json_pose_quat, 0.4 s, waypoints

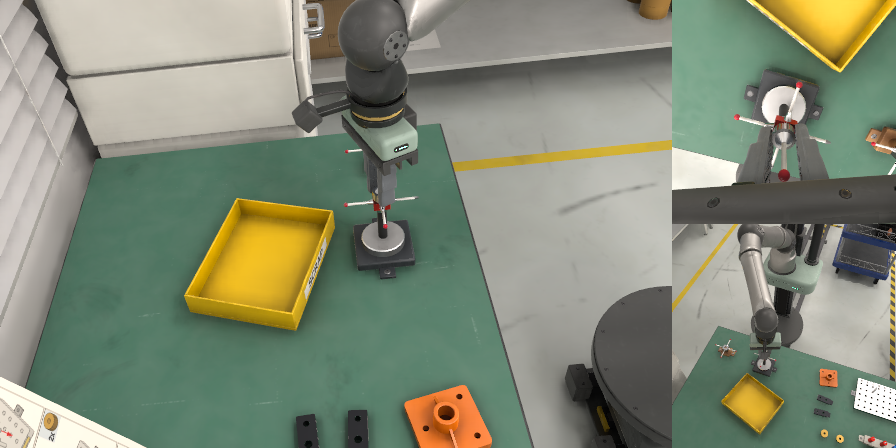R 667 121 112, 0 0 -100, 38 -93 0, 20. Camera 715 765 696, 2 -71 -70, -99 6 -8
{"arm": {"position": [0.667, 0.121, 0.112], "rotation": [0.000, 0.981, 0.192, 0.002], "gripper": 0.020}}

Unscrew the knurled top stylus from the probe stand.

{"arm": {"rotation": [0.000, 0.982, 0.191, 0.002], "gripper": 0.030}}
